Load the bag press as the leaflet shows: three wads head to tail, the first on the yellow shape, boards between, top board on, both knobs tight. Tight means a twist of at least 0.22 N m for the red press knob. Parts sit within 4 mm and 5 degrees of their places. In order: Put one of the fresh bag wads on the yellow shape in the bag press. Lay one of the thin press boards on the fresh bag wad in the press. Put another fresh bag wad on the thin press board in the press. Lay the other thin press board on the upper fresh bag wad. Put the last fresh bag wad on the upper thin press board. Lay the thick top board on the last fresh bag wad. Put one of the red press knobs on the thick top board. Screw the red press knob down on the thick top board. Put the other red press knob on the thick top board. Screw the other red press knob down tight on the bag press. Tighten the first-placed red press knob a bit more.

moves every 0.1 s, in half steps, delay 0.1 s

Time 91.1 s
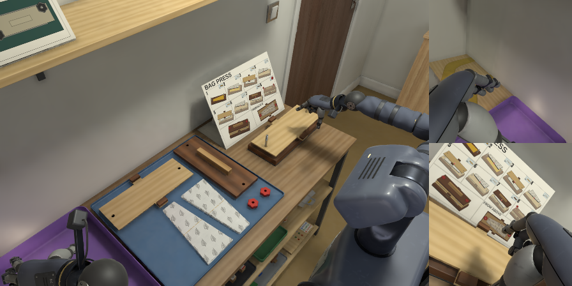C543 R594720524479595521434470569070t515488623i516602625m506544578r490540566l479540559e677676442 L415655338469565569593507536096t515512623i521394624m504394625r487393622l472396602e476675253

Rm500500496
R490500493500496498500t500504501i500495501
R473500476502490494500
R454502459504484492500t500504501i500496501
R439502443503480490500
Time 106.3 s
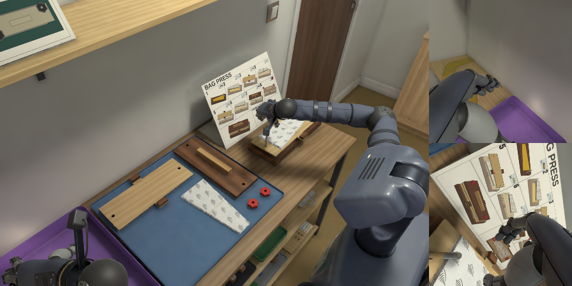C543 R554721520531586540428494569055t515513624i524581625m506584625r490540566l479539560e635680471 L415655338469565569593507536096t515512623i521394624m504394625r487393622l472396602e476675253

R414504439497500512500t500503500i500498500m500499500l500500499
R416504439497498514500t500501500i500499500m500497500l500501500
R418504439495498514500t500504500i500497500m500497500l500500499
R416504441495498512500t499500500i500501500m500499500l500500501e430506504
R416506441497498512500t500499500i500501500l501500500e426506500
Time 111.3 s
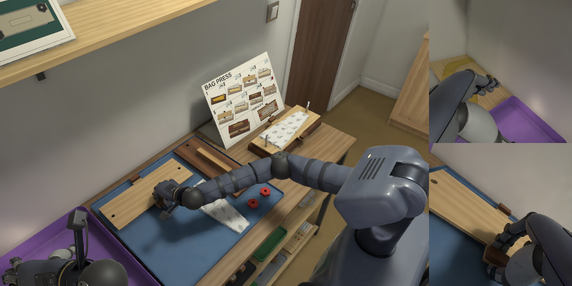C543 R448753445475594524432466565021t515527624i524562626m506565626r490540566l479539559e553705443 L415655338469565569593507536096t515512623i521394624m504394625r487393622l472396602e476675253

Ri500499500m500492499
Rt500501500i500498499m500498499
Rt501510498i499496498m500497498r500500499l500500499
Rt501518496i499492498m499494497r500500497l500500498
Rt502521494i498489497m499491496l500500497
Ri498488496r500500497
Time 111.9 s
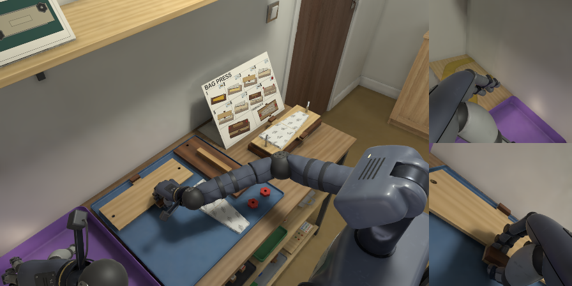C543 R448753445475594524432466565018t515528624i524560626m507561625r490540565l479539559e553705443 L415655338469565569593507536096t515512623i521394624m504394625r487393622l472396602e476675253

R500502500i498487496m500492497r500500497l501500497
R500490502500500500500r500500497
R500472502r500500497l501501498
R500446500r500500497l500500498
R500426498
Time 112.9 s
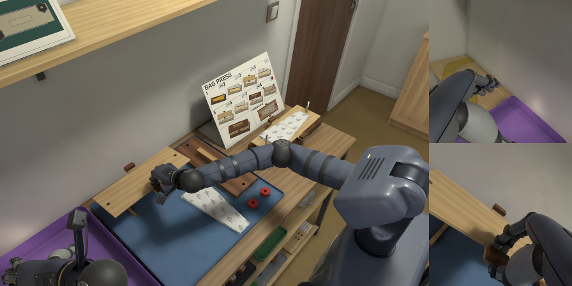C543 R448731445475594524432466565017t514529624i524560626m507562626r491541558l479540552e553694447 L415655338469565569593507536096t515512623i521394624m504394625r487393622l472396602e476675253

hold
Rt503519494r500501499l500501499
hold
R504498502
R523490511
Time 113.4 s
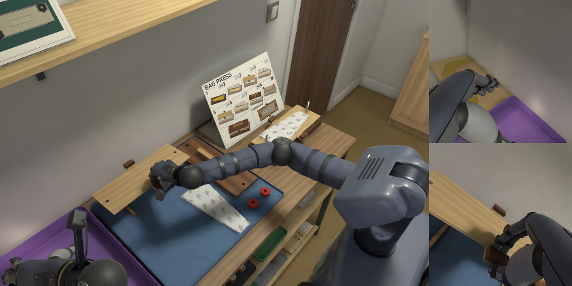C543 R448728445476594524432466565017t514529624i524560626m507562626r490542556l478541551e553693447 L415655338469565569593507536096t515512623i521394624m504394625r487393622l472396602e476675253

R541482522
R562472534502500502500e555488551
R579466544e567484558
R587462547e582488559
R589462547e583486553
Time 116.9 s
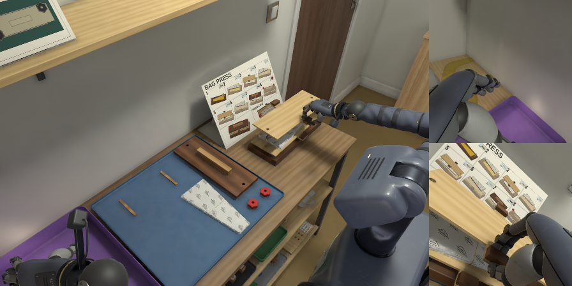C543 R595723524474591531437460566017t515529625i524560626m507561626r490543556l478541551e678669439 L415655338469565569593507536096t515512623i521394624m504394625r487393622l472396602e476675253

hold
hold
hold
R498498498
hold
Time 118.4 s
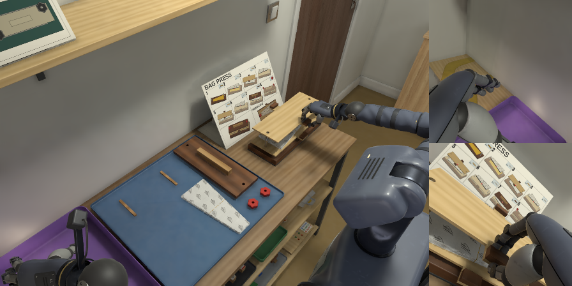C543 R595725524475592529434462565017t515529625i524560626m507561626r490543556l478541551e678669440 L415655338469565569593507536096t515512623i521394624m504394625r487393622l472396602e476675253

hold
R502498500
hold
hold
hold
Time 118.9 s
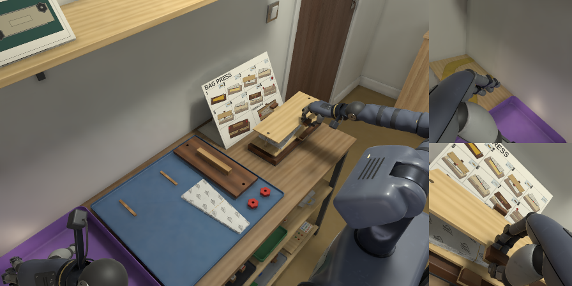C543 R595725524475592529434462565017t515529624i524560626m507561626r490543556l478541551e678669440 L415655338469565569593507536096t515512623i521394624m504394625r487393622l472396602e476675253

R500498500500502502500
R500498498500504502500
hold
R500498500
R500498500502500500500
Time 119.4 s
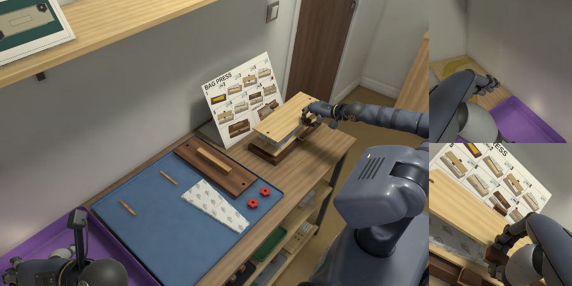C543 R595725524475592530435461566017t515529624i524560626m507561626r490543556l478541551e678669440 L415655338469565569593507536096t515512623i521394624m504394625r487393622l472396602e476675253

hold
hold
R500504500
R500510500
R502514500
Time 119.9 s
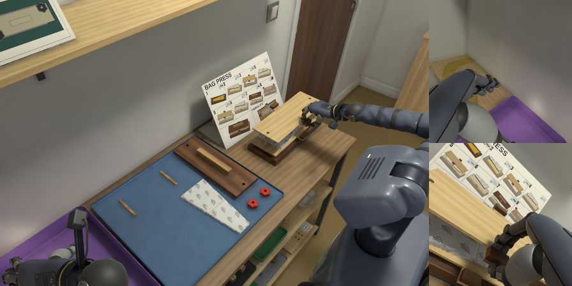C543 R595725524475592530435461566016t515529624i524560626m507561626r490543556l478541551e678670440 L415655338469565569593507536096t515512623i521394624m504394625r487393622l472396602e476675253

R502512500
R500510500
R500510498
hold
R500500500
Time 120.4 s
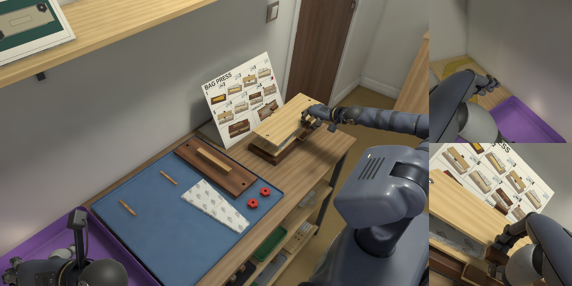C543 R595729524475592530435461566016t515529624i524560626m507561626r490543556l478541551e677670441 L415655338469565569593507536096t515512623i521394624m504394625r487393622l472396602e476675253

hold
hold
R500488498
R500476498
R502474498
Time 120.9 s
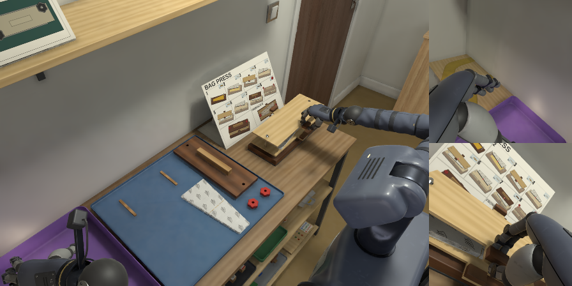C543 R595729524475592530435461566017t514529624i524560626m507561626r490543556l478541551e677670441 L415655338469565569593507536096t515512623i521394624m504394625r487393622l472396602e476675253

R502478500
R500486500
R500494500
hold
hold
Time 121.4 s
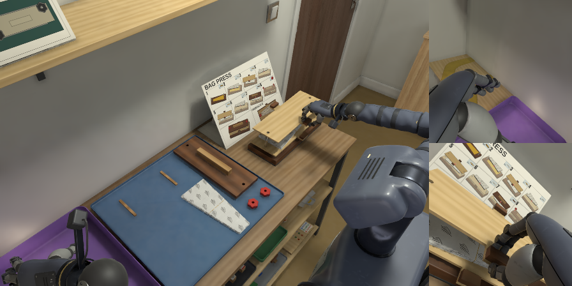C543 R595724524475592530435461566016t514529624i524560626m507561626r490543556l478541551e678669440 L415655338469565569593507536096t515512623i521394624m504394625r487393622l472396602e476675253

R500500498500504500500t504519494m499492497
R498502498500506500500
R498502498500502502500
R500500500502496502500
R502500502
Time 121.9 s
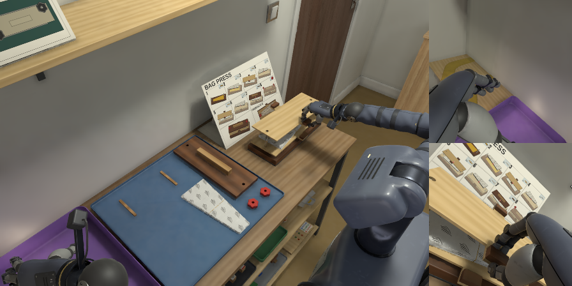C543 R594725523476592530437462567017t515529624i524560626m506562626r490543556l478541551e678670440 L415655338469565569593507536096t515512623i521394624m504394625r487393622l472396602e476675253

hold
hold
R502496500500500498500
R502494500500498496500
hold
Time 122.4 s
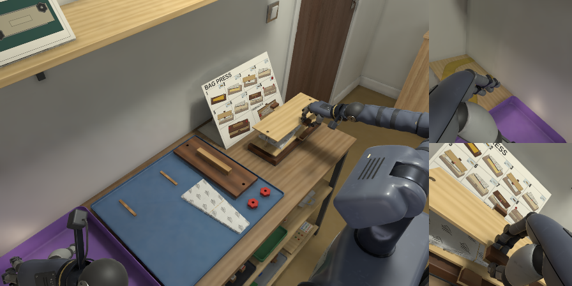C543 R595725524476592530436461566017t515529624i524560626m506562626r490543556l478541551e678669440 L415655338469565569593507536096t515512623i521394624m504394625r487393622l472396602e476675253

hold
hold
R500498498504498500500
hold
hold
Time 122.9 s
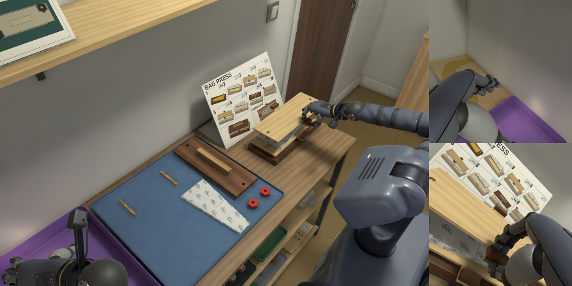C543 R595725524477593530434463565017t515529624i524560626m506562626r490543556l478541551e678669440 L415655338469565569593507536096t515512623i521394624m504394625r487393622l472396602e476675253

R500506500
R498512500
R500512498
R500510500
R500510500t502519494
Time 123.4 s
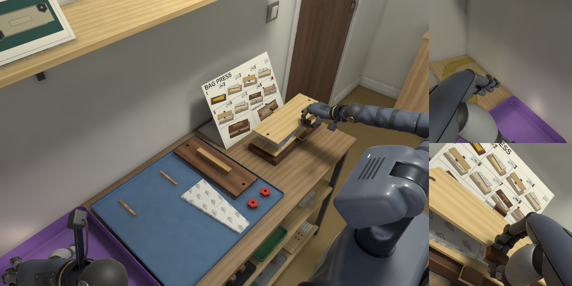C543 R595727524477592531434462565017t515529624i524560626m506562626r490543556l478541551e677669441 L415655338469565569593507536096t515512623i521394624m504394625r487393622l472396602e476675253

R500508498
R500504500502498500500
hold
hold
hold
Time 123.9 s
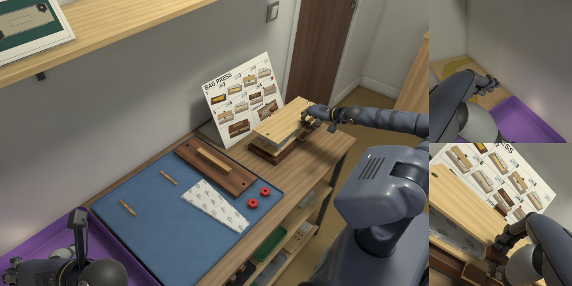C543 R595729524477592531433462564017t515529624i523560626m506561626r490543556l478541551e677669441 L415655338469565569593507536096t515512623i521394624m504394625r487393622l472396602e476675253

R500488498
R500476498
R500472498
R500474498
R502484500
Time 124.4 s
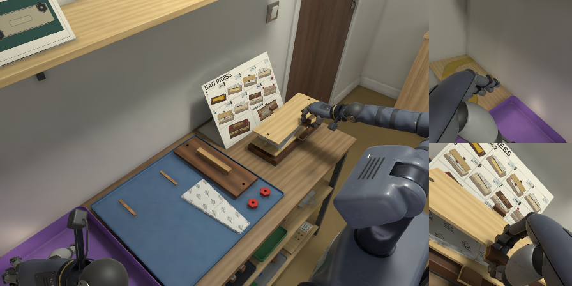C543 R595726524477592531433462564017t515530624i524560626m506562626r490543556l478541551e678668440 L415655338469565569593507536096t515512623i521394624m504394625r487393622l472396602e476675253

hold
hold
hold
R498502498500506500500
R498504498500508502500
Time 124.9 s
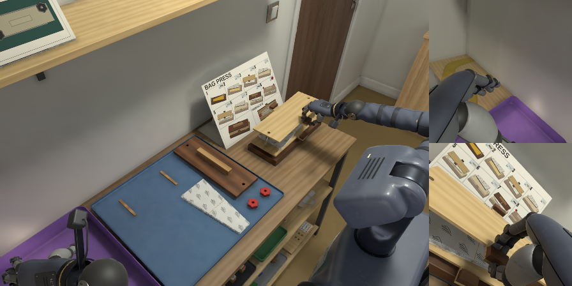C543 R595723524477592531433462564017t515530624i524560626m506562626r490543556l478541551e678668440 L415655338469565569593507536096t515512623i521394624m504394625r487393622l472396602e476675253

R498502500502504502500
R502500504
hold
hold
hold
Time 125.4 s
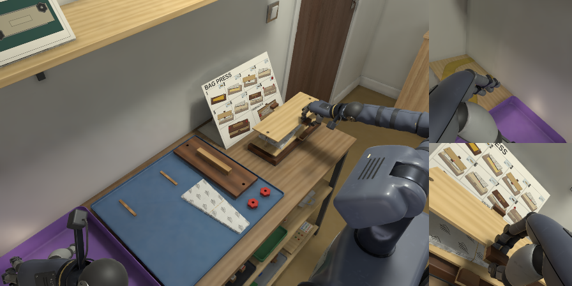C543 R595724524478592532435462566017t514530624i524560626m506562626r490543556l478541551e678669440 L415655338469565569593507536096t515512623i521394624m504394625r487393622l472396602e476675253

R500504498
R502512498
R502514498
R500512500
R500512500
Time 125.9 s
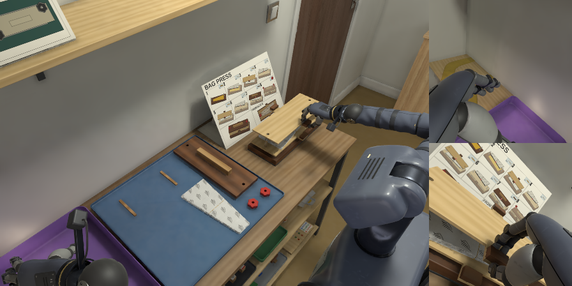C543 R595727524478592532435462566017t514530624i524560626m506562626r490543556l478541551e678669440 L415655338469565569593507536096t515512623i521394624m504394625r487393622l472396602e476675253

R500510500
R500504500
hold
R502498498500498500500
hold
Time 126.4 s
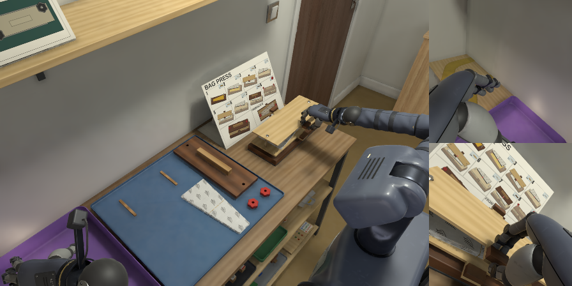C543 R595729524478592532435462566017t514530624i524560626m506562626r490543556l478541551e677670441 L415655338469565569593507536096t515512623i521394624m504394625r487393622l472396602e476675253

hold
R500512500
R500528500
R502534500
R502532500
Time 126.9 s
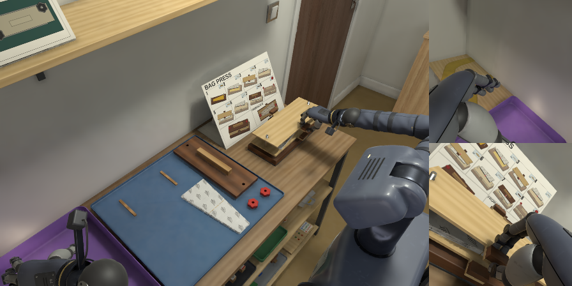C543 R595731524478592532435462566017t515530624i524560626m506562626r490543556l478541551e677671442 L415655338469565569593507536096t515512623i521394624m504394625r487393622l472396602e476675253

R500528500
R500520498m500491495
hold
R502500500
hold
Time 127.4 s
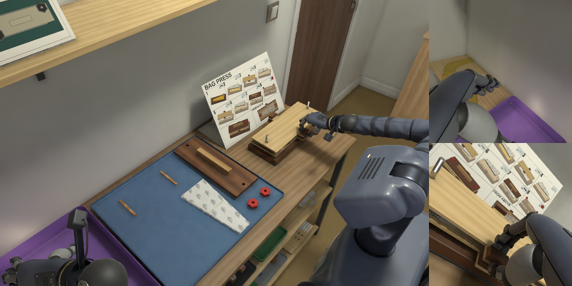C543 R595739524478592532435462566016t515530624i524560626m506562626r490543556l478541551e676674443 L415655338469565569593507536096t515512623i521394624m504394625r487393622l472396602e476675253

hold
Rt501514496i499490497m499493497
Rt500505499i500497499m500498499
Rt500499500i500501500m500501500
Rt500498500i499502500m500502500
Rt500497500i499503500m500503500
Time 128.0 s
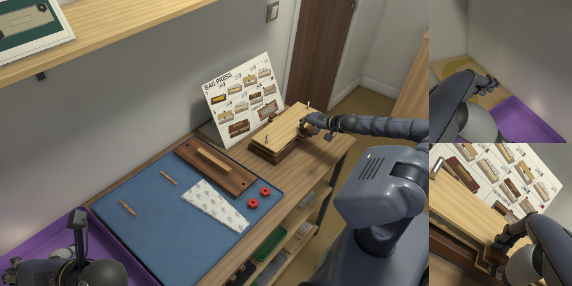C543 R595739524478592532435462566019t515529624i524562626m506563626r490543556l478541551e676674443 L415655338469565569593507536096t515512623i521394624m504394625r487393622l472396602e476675253

Rt500496500i499504500m500504500
Rt500489500i500513499m500511499r500499502l500500503
Rt500492500i500511499r500498506l500499503
Rr500499504l501498506
Rm500502500r500499503l500499504
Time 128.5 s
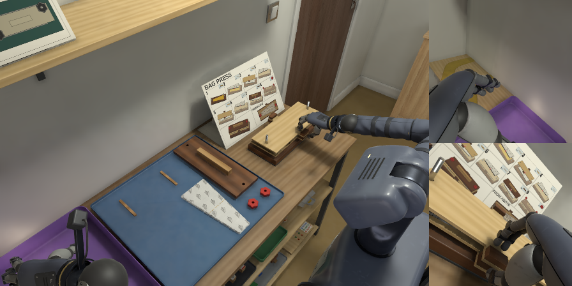C543 R595739524478592532435462566035t514521625i523571626m506571626r490542557l478541552e676674443 L415655338469565569593507536096t515512623i521394624m504394625r487393622l472396602e476675253

Rr500498503l500500503
Rt501500500r500498504l500500502
R500498500
R500478500l500500502
R500456500r500501501l500500501
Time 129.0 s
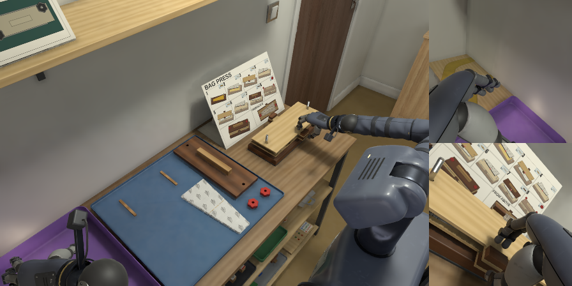C543 R595739524478592532435462566042t515518624i523575625m506575625r490539564l478540558e676674443 L415655338469565569593507536096t515512623i521394624m504394625r487393622l472396602e476675253

R500436498r500501501
R498426498l501499501
R498436498
R498456498e506496492
R500478500e504502496
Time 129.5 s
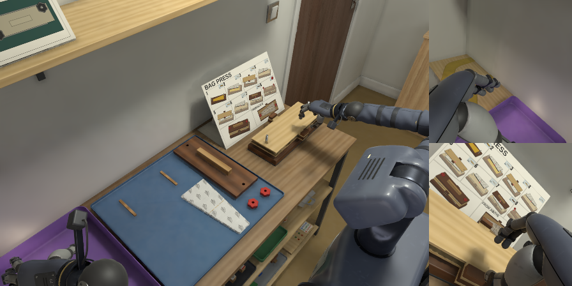C543 R595724524478592532435462566042t515518624i523575625m506575625r490540566l479539559e677666440 L415655338469565569593507536096t515512623i521394624m504394625r487393622l472396602e476675253

hold
hold
R500500500
hold
Rt500497500i500504501m500496498
Rt500488501i498514502m499483488
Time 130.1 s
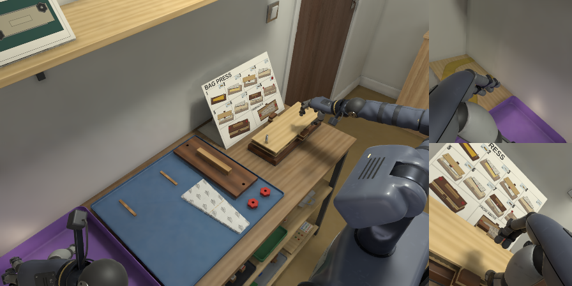C543 R595720523478592532435462566042t515518624i523575625m506575625r490540566l479539560e678666439 L415655338469565569593507536096t515512623i521394624m504394625r487393622l472396602e476675253

Rt500477500i495524500m499470468
Rt500474499i493524498m500475458
Rt500480498i494516497m501487464
Rt500490498m501497484
Rm500499493
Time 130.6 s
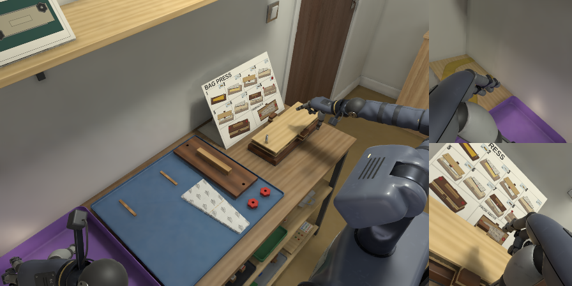C543 R595720523478592532435462566067t515491624i517604625m506544582r490540566l479539560e678666439 L415655338469565569593507536096t515512623i521394624m504394625r487393622l472396602e476675253

Rm500500497
Rm500500497
Rt500505502i499498501
R487500487500494498500t500508502i500496501m500500499
R468502470502486494500t500505501i500498500
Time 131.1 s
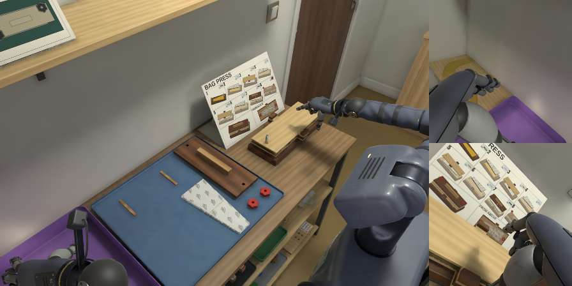C543 R594720523478592532434462565068t515490624i515603625m506544575r490540566l479539560e678666439 L415655338469565569593507536096t515512623i521394624m504394625r487393622l472396602e476675253

R449504453501480490500t500504501i500495501
R437504442503474488500t500499500i499500500
R430504434505468486500i500501500
R428504430505468486500t500499500i500502500
R430504430505468488500
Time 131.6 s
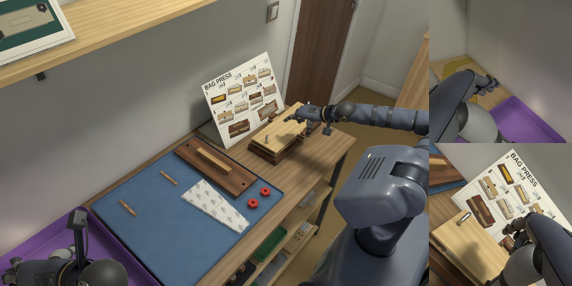C543 R578721508481594530417469546064t515493625i515600625m506544574r490540566l479539560e676667443 L415655338469565569593507536096t515512623i521394624m504394625r487393622l472396602e476675253

R430504432507468488500
R430506432507468488500
R430508432507468490500
R432508434509468489500
R432510434512468491500
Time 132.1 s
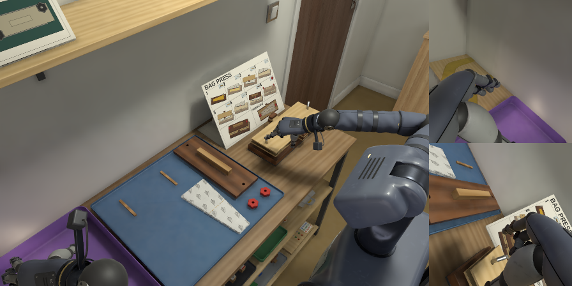C543 R559722489483593532404477516064t515494625i515601625m506544574r490540566l479539560e669673451 L415655338469565569593507536096t515512623i521394624m504394625r487393622l472396602e476675253

R432514432512466491500
R432516432512468491500
R434520434512468493500
R434524436512468495500
R434526436512468495500e432540532
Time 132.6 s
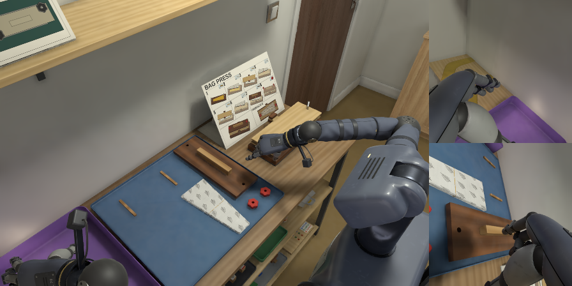C543 R542726472480591536402484486064t515494625i515601625m506544574r490540566l479539560e654684462 L415655338469565569593507536096t515512623i521394624m504394625r487393622l472396602e476675253

R434526434514468495500e426534530
R436526436514468497500e425540522
R436526436514468497500e425540518
R438528435514468499500
R438526435514468499500
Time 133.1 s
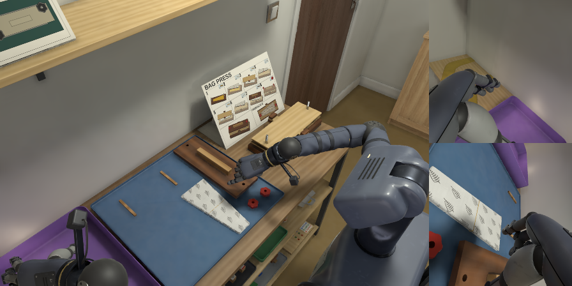C543 R523733454472587541411492455064t515494625i515601625m506544574r490540566l479539560e634695469 L415655338469565569593507536096t515512623i521394624m504394625r487393622l472396602e476675253

R438526439512468499500
R441524441512468501500
R453520453510476501500
R470514468506484502500
R485508483504490502500
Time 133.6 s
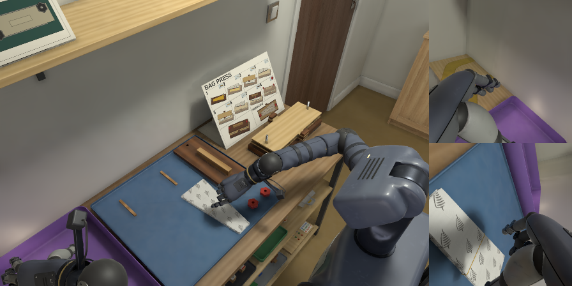C543 R505740437460582541428500430064t515494625i515601625m506544574r490540566l479539560e613704470 L415655338469565569593507536096t515512623i521394624m504394625r487393622l472396602e476675253

R496502494
hold
hold
R496518502
R492536506
R492540506498500500500
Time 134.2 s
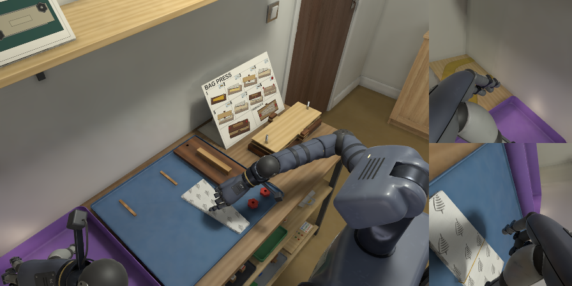C543 R504743436458581541430500428064t515494625i515601625m506544574r490540566l479539560e611705470 L415655338469565569593507536096t515512623i521394624m504394625r487393622l472396602e476675253

R492534506
R494532504
R494530504
R494526504
R496522504
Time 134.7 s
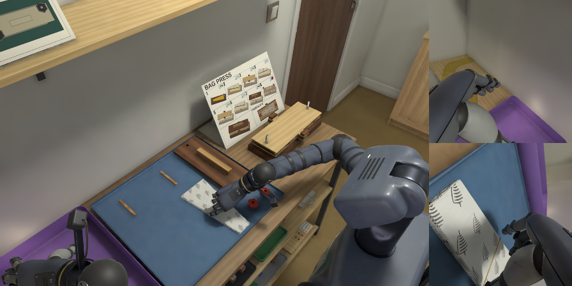C543 R502752438458581540430500428064t515494625i515601625m506544574r490540566l479539560e610710468 L415655338469565569593507536096t515512623i521394624m504394625r487393622l472396602e476675253

R498512502
R500504502
hold
hold
Rt500503500i500497500
hold
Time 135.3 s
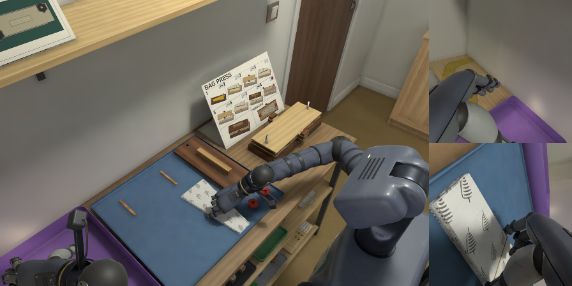C543 R501756438458581540430500428063t515494625i515600625m506544574r490540566l479539560e610711468 L415655338469565569593507536096t515512623i521394624m504394625r487393622l472396602e476675253

Rt500503500i500497500
Rt500503500i500496500
Ri500495500
Rt500499500i500501500
Rt500505501i500496501m500500499l500500499
Rt500512502i500489502m500500497r500500497l500500497
Rt500517501i501483501l501500497
